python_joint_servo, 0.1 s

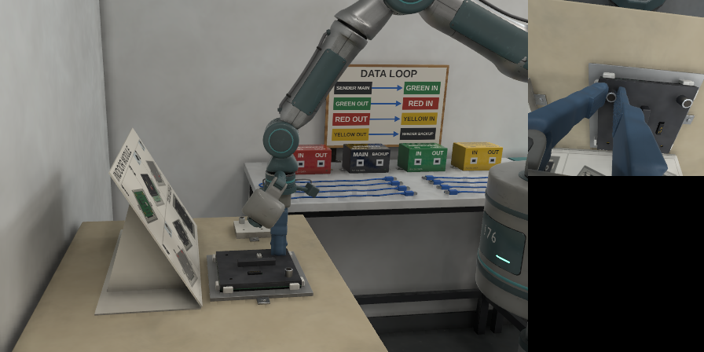R joints 12 55 93 1 32 0, 608 -121 37, 0 0 -100, 22 98 0, 14. Torso joints 258. Base. Camera 822 932 498, -16 -95 -27, -99 16 2
arm.servo_j([0.209, 0.957, 1.629, 0.009, 0.551, 0.006])
arm.gripper.move(0.014)
torso.move(0.258)
base.move(0.000, 0.000, 0.000)

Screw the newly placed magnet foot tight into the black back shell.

arm.servo_j([0.211, 0.959, 1.621, 0.010, 0.557, 0.536])
arm.gripper.move(0.011)
